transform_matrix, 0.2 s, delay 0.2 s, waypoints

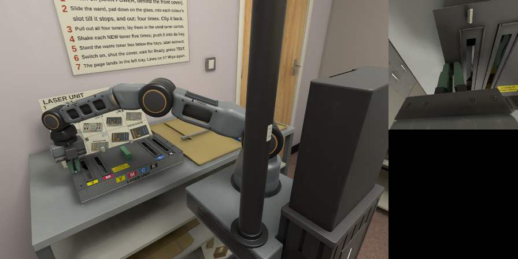R 481 462 74, 0 0 -100, 7 -100 0, 8. Base. Camera -308 491 495, 75 -52 -40, -59 -81 -4
matrix: 0.998 0.069 0.001 0.481 0.069 -0.998 0.004 0.462 0.001 -0.004 -1.000 0.074; gripper: 0.008
base: 0.000 0.000 0.000

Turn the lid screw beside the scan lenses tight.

matrix: 1.000 0.023 0.001 0.482 0.023 -1.000 0.004 0.461 0.001 -0.004 -1.000 0.073; gripper: 0.000
